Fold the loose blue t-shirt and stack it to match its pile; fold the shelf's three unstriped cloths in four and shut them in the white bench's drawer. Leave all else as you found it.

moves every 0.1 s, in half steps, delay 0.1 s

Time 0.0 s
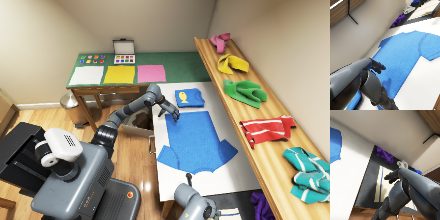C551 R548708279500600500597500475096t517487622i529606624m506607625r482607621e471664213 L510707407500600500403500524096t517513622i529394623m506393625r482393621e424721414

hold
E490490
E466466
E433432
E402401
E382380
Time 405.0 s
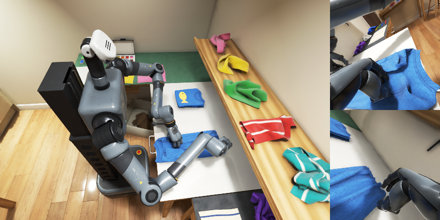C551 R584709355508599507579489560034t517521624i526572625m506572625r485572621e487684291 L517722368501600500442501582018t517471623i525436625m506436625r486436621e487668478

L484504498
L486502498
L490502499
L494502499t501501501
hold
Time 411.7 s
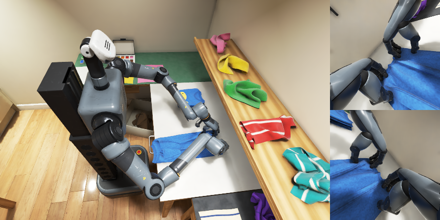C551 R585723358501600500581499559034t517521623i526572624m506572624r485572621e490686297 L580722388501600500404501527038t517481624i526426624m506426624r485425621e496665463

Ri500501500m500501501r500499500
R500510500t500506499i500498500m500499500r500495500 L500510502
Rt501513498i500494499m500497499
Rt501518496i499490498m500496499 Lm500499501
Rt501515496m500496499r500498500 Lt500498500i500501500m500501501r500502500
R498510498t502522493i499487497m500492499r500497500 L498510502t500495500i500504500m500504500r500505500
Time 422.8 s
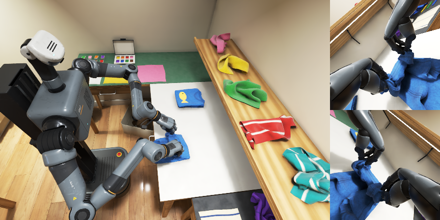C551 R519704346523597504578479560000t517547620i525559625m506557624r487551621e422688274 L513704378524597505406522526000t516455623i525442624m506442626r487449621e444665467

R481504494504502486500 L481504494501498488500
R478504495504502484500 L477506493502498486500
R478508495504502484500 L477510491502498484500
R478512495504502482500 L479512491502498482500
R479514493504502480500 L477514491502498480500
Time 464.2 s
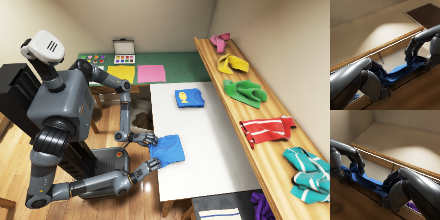C551 R491728339573546551545412516030t517526623i526571624m506574625r485570621e367699290 L488727367586546479453588499017t518465622i525436624m506428624r485430621e430691458

Rt501518496i499489498m500493499 L496504500499500496500t500497499i500504499m500504499r501506500
Rt501514497i499491498m500495499 Lt500504501i500502500m500502500r501506500
Rt500504499i500496499r500497500 Lt499506502i500501500
R502504500500500500500t500496501i500498500m500498500r500497500 Lt499506502i500500501m500501500r500503499
Rt500494502i500499500r500497500 L500504500r500503499
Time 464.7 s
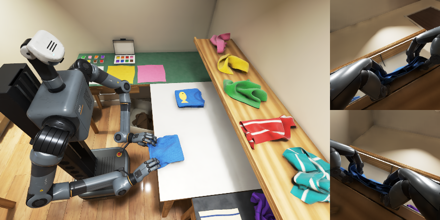C551 R491728339574544552542411515013t518538621i525566624m506569624r486565621e367699291 L487727367587544479455589499017t517466622i525437624m506429624r486432622e430691458

R500502500t500494502m500499500 Lt500503501
Ri500499500 Lr500503499
Rt499496501 Lt500502501
Ri500500501
Lr500502499
Rt500498500
Rm500499500r500498500
Lr500501499
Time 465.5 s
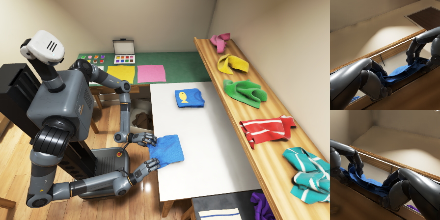C551 R491728339574543552542411515022t517529623i525567625m506570624r486564622e367699291 L487727367587544478455589499021t517471624i525436625m506429624r485430621e430691458

hold
Rr500498499
Rt500504500i500497499m500498500 Lt500496499i500502499m500503500r500501500
R500500500t501515496i499491497m500495499 L500500500498500500500t502484495i499509497m500506498r500502500
R500496500502500500500t503527490i499484494m500491497 L498498498t503472489i499516494m500510497r500504499
R498494500502502500500t504532485i498480493m500489496 L498496498498498500500t504468484i498520492m500512496r500506499
R498496500502502502500m500490496r500499500 L498496498498498500500t503476488
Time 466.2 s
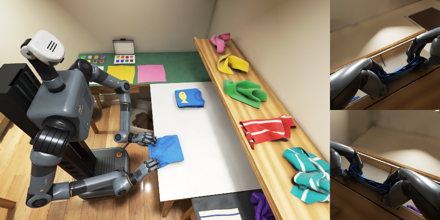C551 R491726339574543552542410514005t518543619i525563624m506565623r486562621e366699291 L487726367588543478455589497004t518457620i525439623m506433623r486433620e430691457

R498496500502502502500i498481493m500491497r500498500 L496498498498500500500m500509497r500504499
R498496500i498479492m500490497r500498500 L498498498498500500500t504478488i498519492m500509497r500504499
R498496500502502500500t504522488r500498500 L498496498498498500500t504478488i498520492m500510497
R496494500t504523488m500490497r500498500 L498496498498498500500t504478488
Ri498479492m500490496 L498498500r500502500
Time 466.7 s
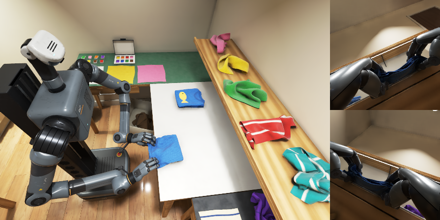C551 R490725339575542551543410511003t517544619i525563624m506564624r486560621e365699292 L486725366588542479456590495001t517455619i525440624m506435624r486438619e430692457

R500500500i498479492m500489496r500498500 Lt504477488i498521492m500510497
Rt504524488i498478492 Lr500502500
Rt504524487 Lt504476487r500502500
Rt504525487m500489496r500499500 Lt504475487i498522491m500511496r500502500
Ri498477491m500488496r500498500 Lr500503500
hold
Rt504526486m500488495 Lt504474486i498523490m500511496r500503499
Rm500488495 Lr500503499
Rr500499500
Lm500512495
R500500500i498476490 Lt505473485
R500496500500500504500 L500496500498500502500
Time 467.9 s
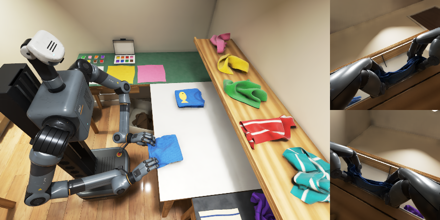C551 R490725339575542551543410511002t517544620i525562625m506563625r487557621e365699292 L486725366588542479456590495001t517456620i525441625m506437624r486441620e430692457

R502490500501500506500 L500490500497500506500
R502486500501500506500 L502488500499500508500i498523490
R502484500499500508500r500499500 L502484500499500508500r500502500
R502482500499500508500 L500482500497498508500
R502480500499500508500t505527485 L500480500497498508500r500502500
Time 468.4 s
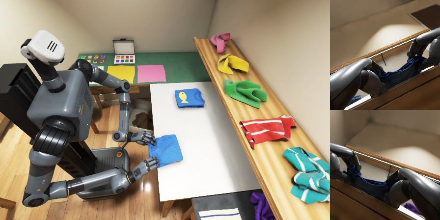C551 R491722339572547551548413511002t517544620i525562625m506563625r487556621e363697290 L486722366586547478451587494000t517456620i525441625m506438624r487443620e430691459

R502478500499502508500 L502478500497500508500i498523490r500502499
R502478500499502508500 L502476500497500508500
R504476500501500510500 L504476502497498510500r500502500e507490509
R506474501501500510500 L504474502497498510500r500501500
R506472501499500510500m500487495 L504474500497500510500
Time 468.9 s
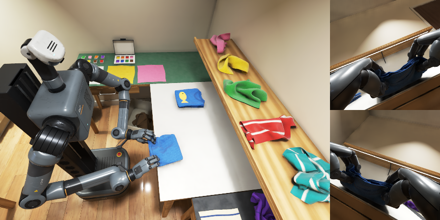C551 R491716339568553551556418511002t517544620i525562625m506563625r487556621e363696288 L487716366582553477444582490000t517456621i525441625m506438624r487445619e431689462

R506470501499500510500 L502472500497500510500r500502500
R506468501499502510500 L504468502497498510500r500501500
R508466501499502512500r500499500 L504466502499498512500t505472485i498523490r500501500
R510464501498500516500 L508464501498500516500r500502500e507486511
R514462502498500520500t505528485 L514462502496500520500e509482511
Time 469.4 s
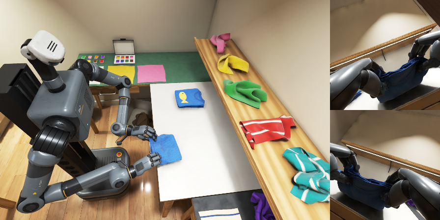C551 R493708339562561550565425512002t517543621i525562625m506563625r487556621e366693283 L488708367576561476435575488000t517456621i525441625m506439624r487447619e431686465

R520458504497500522500 L518458504495500522500t505472484i498524489m500511495e509482511
R522456505495500524500 L520458504495500524500m500511496r500502499e511484509
R524454505495500524500 L524454505497500524500e513482508
R523452507497500524500 L525452507497498524500e514480504
R523450507497500524500 L525452507495498524500t505471484r500501500
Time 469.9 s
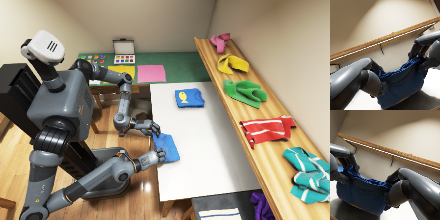C551 R498696341547575547579441515002t517543621i525561625m506563625r487555621e381688271 L493696368561575473421559485000t516456621i524442625m506439624r487449619e434681467

R521450507495500524500 L523452507495500524500i498524489m500511495
R517452508495500522500 L517452508497500522500
R513454508496500520500 L513454508498500520500r500501500
R509454509496500518500e564446468 L511454509498500518500e518478500
R506452513496500516500e562412457 L508452513498500516500e516474504
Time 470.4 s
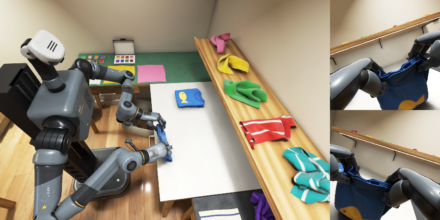C551 R503684343530585544590460517002t516543621i525561625m506562625r487555621e401676261 L498684370543585470410540483000t516456621i524442625m506439624r487449619e439676467

R506452517498500516500e560380455 L508452517496500516500r500502500e511478505
R506454519498502516500e554384470 L508454519496500516500e509480507
R505456523498502516500i498477490e550416488 L505456523498502514500
R503460525498500514500e548442502 L503460523498502514500r500502499
R500476514499500508500 L502476514499500510500
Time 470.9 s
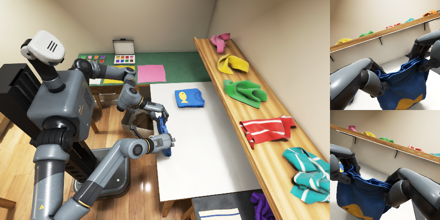C551 R504672348517589541595475516002t516543621i525560625m506562625r487555621e416651254 L499672375530589467405526483000t516457621i524442625m506439624r487451619e441670469

L501492506
R500500500500500500500
R500500500
Rt506530484
hold
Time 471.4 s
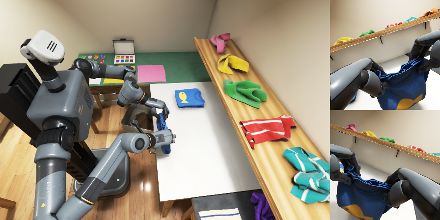C551 R504670349515590541596477516002t516543621i525560625m506562625r487555621e417650255 L499670376528590467404523483000t516457621i524442625m506439624r487451619e441670469

Rr500499499
R500496504500500504500 L500494504500500502500
R500486516499500510500m500487494 L500484516499502508500
R498478530497500512500 L498478530499502512500
R495478542497500508500 L495482542499500510500
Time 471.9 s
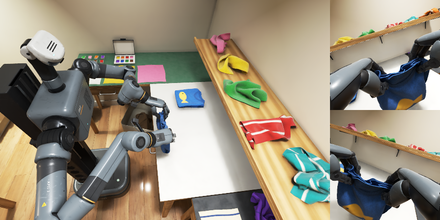C551 R503668351511591540597481516002t516543621i525560625m506562625r487555621e422647256 L499668378524591466403519484000t516457621i524443625m506439624r487451619e440669471

R492482549499502506500 L494484552499500506500
R491484559 L491484559500502504500
R489484569500500504500 L489484569500502504500
R486486579500500504500 L488486579499500506500
R485488585500500504500 L488488583
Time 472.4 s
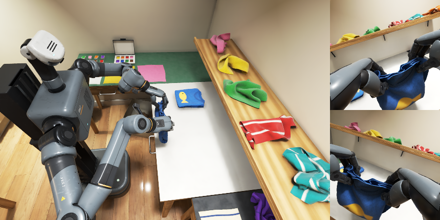C551 R501663367506592539598487515002t516543621i525560625m506562625r487555621e440652266 L496663394519592465402514484000t516457621i524443625m506439624r487451619e430669483

R483490587500500504500 L485490585500500504500
R483490585 L483492585500502504500
R484492583500502504500 L486494583500502504500
R484496579 L486494579501500504500e437492538
R487498573502500502500 L487496573501500504500
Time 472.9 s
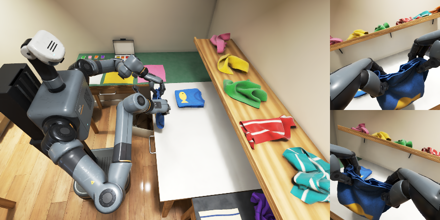C551 R496661390503592538598490515002t516543621i525560625m506562625r487555621e460654286 L492661418515592464402510485000t516457621i524443625m506439624r487451619e412668495

R488498567502500502500 L488498567500500504500
R486498565500500502500 L488498563
R486498561500500502500 L488500561502500502500
R487498559 L491500559502502502500
R489500557500500502500e521488555 L491500557500502502500
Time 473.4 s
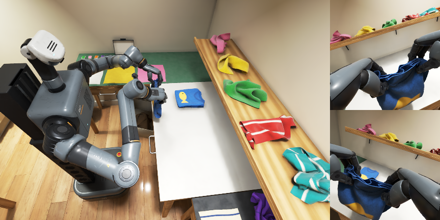C551 R492661409502592538599492514002t516543621i525560625m506562625r487555621e468654303 L488661436513592464401508485000t516457621i524443625m506439624r487451619e398669499

R489500555 L489500555500500502500
R488498551 L489500553
R488498549502502500500 L490498549500500502500
R490500549 L490498547
R490500547500500502500 L490500545
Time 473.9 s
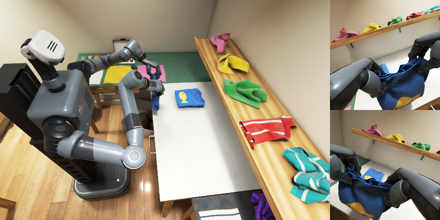C551 R489661423501592538599493513002t516543621i525560625m506562625r487555621e472652318 L485661451512592463401507486000t516457621i524443625m506439624r487451619e389672499

R491500543500500502500 L491500543502502502500
R489500541 L491500541
R489498539 L493500539500500502500
R492498535e502488532 L493498537
R492500533500500502500e502484531 L492498533
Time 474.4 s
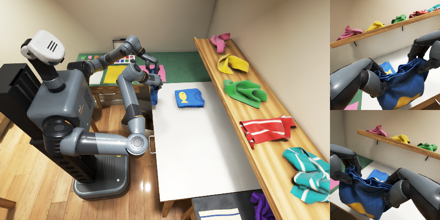C551 R486661435500593538599494513002t516543621i525560625m506562625r487555621e473649329 L483661463510592463401506487000t516457621i524443625m506439624r487451619e385674499

R492500531e500490530 L492500531
R493498525 L495500524
L499500512500500502500
R500500502
hold
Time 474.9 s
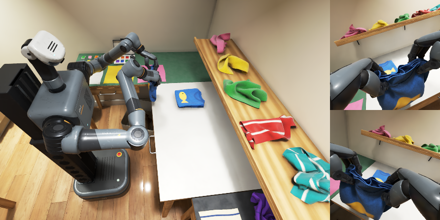C551 R485661442499593538599495513002t516543621i525560625m506562625r487555621e472648334 L481661469510592463401505487000t516457621i524443625m506439624r487451619e383675499

hold
hold
hold
hold
hold
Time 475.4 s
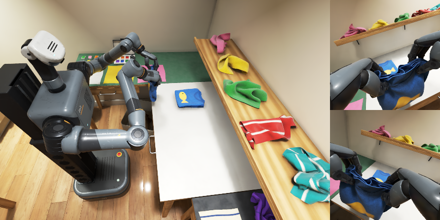C551 R485661441499593538599495513002t516543621i525560625m506562625r487555621e472648334 L481661469510593463401505487000t516457621i524443625m506439624r487451619e383675499

hold
B501500500
B509500500
B523500500
L506502501 B537500500
B548500500
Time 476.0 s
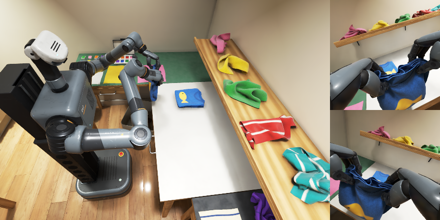C551 R493660442500593538599494513002t516543621i525560625m506562625r487555621e482648335 L489660470510593463401506486000t516457621i524443625m506439624r487451619e392675500

B555500500
B556500501
B554500501
B547500501
B536500500
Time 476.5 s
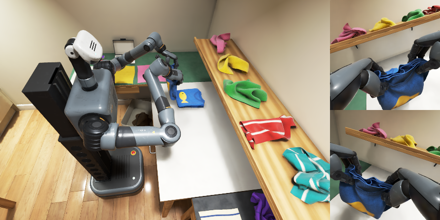C551 R523661447499593538599495513002t516543621i525560625m506562625r487555621e511648339 L520661474509593463401505486000t516457621i524443625m506439624r487451619e421675504

B522500500
hold
hold
hold
hold
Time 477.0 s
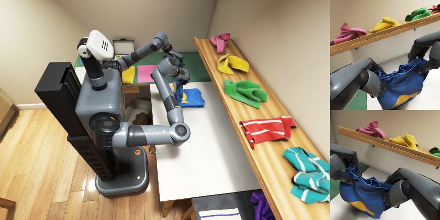C551 R527660447500593538599495514002t516543621i525560625m506562625r487555621e516648340 L524660475510593463401505486000t516457621i524443625m506439624r487451619e427675505

hold
hold
hold
hold
hold
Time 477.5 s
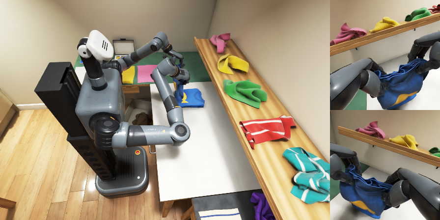C551 R528661447499593538599495513002t516543621i525560625m506562625r487555621e516648340 L524661475510593463401505486000t516457621i524443625m506439624r487451619e427675505

hold
hold
hold
hold
hold
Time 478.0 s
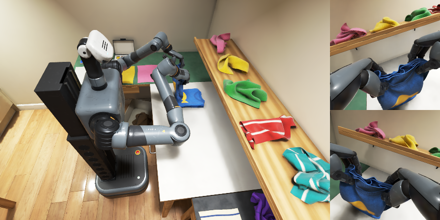C551 R528661447499593538599495513002t516543621i525560625m506562625r487555621e516648340 L525661475510593463401505486000t516457621i524443625m506439624r487451619e427675505

hold
hold
hold
hold
hold
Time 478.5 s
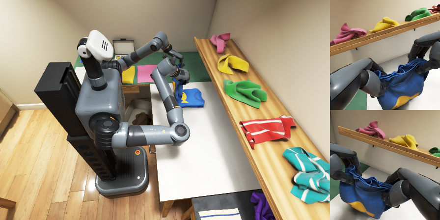C551 R528661447499593538599495513002t516543621i525560625m506562625r487555621e516648340 L525661475510593463401505486000t516457621i524443625m506439624r487451619e427675505

hold
hold
hold
hold
hold
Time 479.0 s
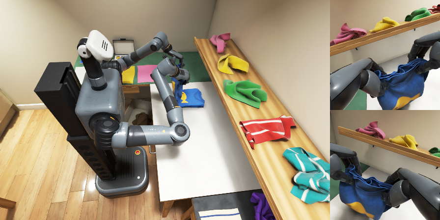C551 R528661447499593538599495513002t516543621i525560625m506562625r487555621e516648340 L525661475510593463401505486000t516457621i524443625m506439624r487451619e427675505

hold
hold
hold
hold
hold
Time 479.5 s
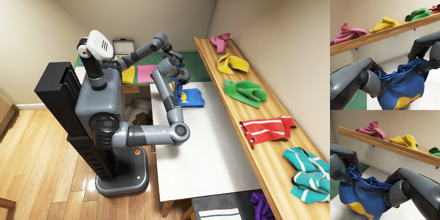C551 R528661447499593538599495513002t516543621i525560625m506562625r487555621e516648340 L525661475510593463401505486000t516457621i524443625m506439624r487451619e427675505

hold
hold
hold
hold
hold
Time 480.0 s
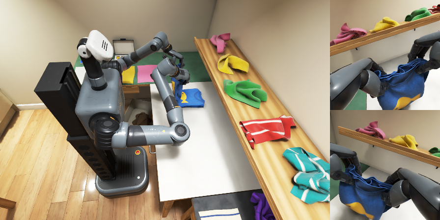C551 R528661447499593538599495513002t516543621i525560625m506562625r487555621e516648340 L525661475510593463401505486000t516457621i524443625m506439624r487451619e427675505

hold
hold
hold
hold
hold
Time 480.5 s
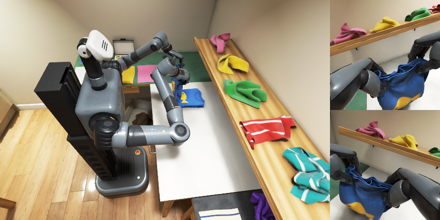C551 R528661447499593538599495513002t516543621i525560625m506562625r487555621e516648340 L525661475510593463401505486000t516457621i524443625m506439624r487451619e427675505

hold
hold
hold
hold
hold
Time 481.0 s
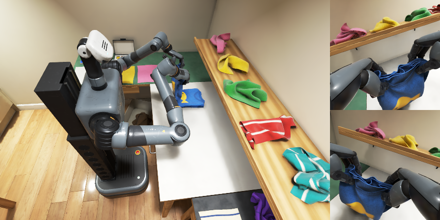C551 R528661447499593538599495513002t516543621i525560625m506562625r487555621e516648340 L525661475510593463401505486000t516457621i524443625m506439624r487451619e427675505

hold
hold
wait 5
R500508498 L500508498
R503516494500498502500 L501516494500500502500
R505518493 L503520494500498502500
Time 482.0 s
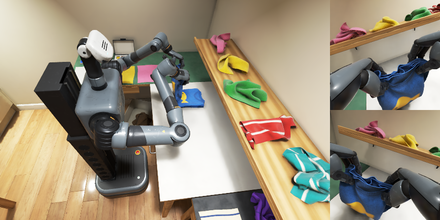C551 R528663447499593538599496514002t516543621i525560625m506562625r487555621e516649339 L525663474509593463401504486000t516457621i524443625m506439624r487451619e426675504

R507520493500498502500 L505520495500498502500
R507522495500498504500 L505520493500498502500
R509520495 L507520495500498504500
R511520495500500502500 L508522497
R514522498500498502500 L510522497500498502500
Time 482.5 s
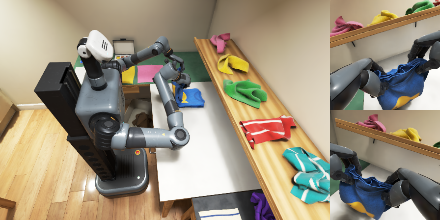C551 R531668446496593537599498515002t516543621i525560625m506562625r487555621e515652337 L526669473507593463401502485000t516457621i524443625m506439624r487451619e426676504

R514522498500498504500 L512520498500498504500
R516520500500498504500 L514520500500498504500
R520518502500498504500 L520518502501498504500
R524518503499500506500 L524516505501500504500
R528516503499500506500 L528516503499500506500
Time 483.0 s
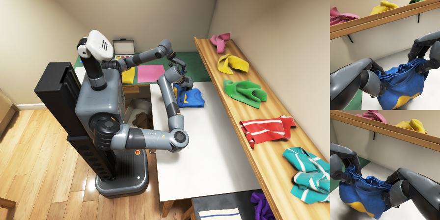C551 R536674446492593537599502517002t516543621i525560625m506562625r487555621e515655336 L531674473504593463401498484000t516457621i524443625m506439624r487451619e429675504

R530514504499500506500 L530516504497500506500
R532514504499500506500 L532514506500498504500
R532512506500500504500e501492504 L532512506500498504500
R532510506500498504500 L532510506500498504500
R534510504500498504500 L532510506500498504500
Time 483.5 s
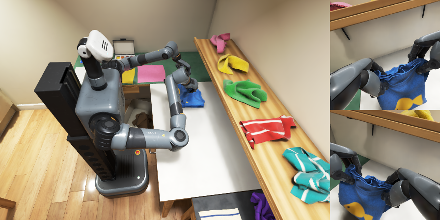C551 R544678447487592536598508517002t516543621i525560625m506562625r487555621e515654337 L540678475500592462402493483000t516457621i524443625m506439624r487451619e436673504

R532512506500498504500 L532512506500498504500t506470483
R532512506500500504500 L532514506500498504500
R532514506500500504500 L529514508
R530518506 L528516505500500502500
R528520505502500502500 L526520505498500504500
